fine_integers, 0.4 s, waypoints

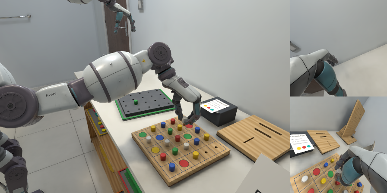R 647 -721 116, 0 2 -100, 25 -97 -2, 9, tips 22 43 152, 34 73 154, 8 73 154. L 879 -3 340, 0 0 -100, -100 0 0, 119, tips 22 14 152, 30 -130 154, 6 -130 154. Camera 174 -1078 512, 55 69 -47, 77 -64 -3
64725,-72122,11553,-31000,-3984,-17,905,2172,4345,15233,3362,7257,15430,822,7322,15380,87861,-262,34016,22213,-22210,0,11900,2152,1353,15194,2991,-12968,15357,581,-13019,15446

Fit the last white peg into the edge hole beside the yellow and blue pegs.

64099,-81022,11104,-31072,-3887,-69,0,2222,5757,14830,3204,6620,15207,805,6735,15111,87885,-267,33999,22211,-22210,-15,11900,2152,1353,15194,2991,-12968,15357,581,-13019,15446
